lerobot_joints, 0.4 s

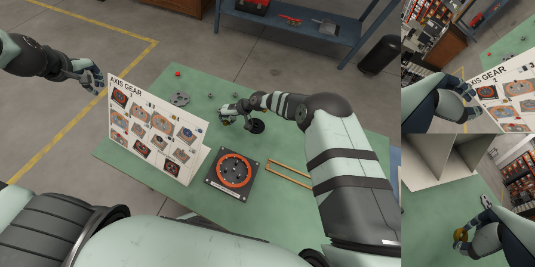R joints 96 -7 3 56 -35 -21 -52, 571 -2 57, 1 0 -100, 23 97 0, 13, tips 13 21 104, 13 56 105, 5 37 56, -8 34 50. L joints 167 79 42 125 83 3 -39, 420 382 337, 0 0 -100, -99 -17 0, 18, tips 12 -23 105, 20 -54 105, 5 -54 105, -8 -34 55. Torso joints 800. Base. Head 12 60. Camera 121 16 716, 49 10 -87, 21 -98 0
{"right_j1.pos": 95.6, "right_j2.pos": -6.8, "right_j3.pos": 3.3, "right_j4.pos": 56.3, "right_j5.pos": -34.6, "right_j6.pos": -20.6, "right_j7.pos": -52.5, "right_grip.pos": 16, "right_thumb_x.pos": 12.7, "right_thumb_y.pos": 21.1, "right_thumb_z.pos": 104.3, "right_index_x.pos": 12.8, "right_index_y.pos": 56.2, "right_index_z.pos": 105.2, "right_middle_x.pos": 5.3, "right_middle_y.pos": 36.7, "right_middle_z.pos": 56.0, "right_ring_x.pos": -8.3, "right_ring_y.pos": 33.9, "right_ring_z.pos": 50.4, "left_j1.pos": 167.0, "left_j2.pos": 79.0, "left_j3.pos": 41.9, "left_j4.pos": 125.1, "left_j5.pos": 83.1, "left_j6.pos": 3.4, "left_j7.pos": -39.0, "left_grip.pos": 22, "left_thumb_x.pos": 12.2, "left_thumb_y.pos": -23.5, "left_thumb_z.pos": 104.8, "left_index_x.pos": 20.1, "left_index_y.pos": -54.2, "left_index_z.pos": 105.2, "left_middle_x.pos": 5.1, "left_middle_y.pos": -54.2, "left_middle_z.pos": 104.8, "left_ring_x.pos": -8.2, "left_ring_y.pos": -33.9, "left_ring_z.pos": 55.2, "t1.pos": 799.7, "forward.pos": 0.0, "left.pos": 0.0, "turn_left.pos": 0.0, "pan.pos": 11.9, "tilt.pos": 60.0}

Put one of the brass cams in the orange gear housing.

{"right_j1.pos": 113.9, "right_j2.pos": -8.4, "right_j3.pos": -0.8, "right_j4.pos": 92.8, "right_j5.pos": -38.3, "right_j6.pos": -3.6, "right_j7.pos": -60.2, "right_grip.pos": 0, "right_thumb_x.pos": 13.8, "right_thumb_y.pos": 33.0, "right_thumb_z.pos": 101.5, "right_index_x.pos": 14.3, "right_index_y.pos": 44.6, "right_index_z.pos": 101.7, "right_middle_x.pos": 5.2, "right_middle_y.pos": 36.7, "right_middle_z.pos": 54.0, "right_ring_x.pos": -8.3, "right_ring_y.pos": 35.0, "right_ring_z.pos": 47.7, "left_j1.pos": 166.9, "left_j2.pos": 78.9, "left_j3.pos": 41.9, "left_j4.pos": 125.0, "left_j5.pos": 83.0, "left_j6.pos": 3.4, "left_j7.pos": -39.0, "left_grip.pos": 23, "left_thumb_x.pos": 12.2, "left_thumb_y.pos": -23.3, "left_thumb_z.pos": 104.9, "left_index_x.pos": 20.1, "left_index_y.pos": -54.7, "left_index_z.pos": 105.3, "left_middle_x.pos": 5.1, "left_middle_y.pos": -54.2, "left_middle_z.pos": 104.7, "left_ring_x.pos": -8.2, "left_ring_y.pos": -34.2, "left_ring_z.pos": 55.0, "t1.pos": 799.7, "forward.pos": 0.2, "left.pos": 0.2, "turn_left.pos": 0.0, "pan.pos": 11.9, "tilt.pos": 60.0}
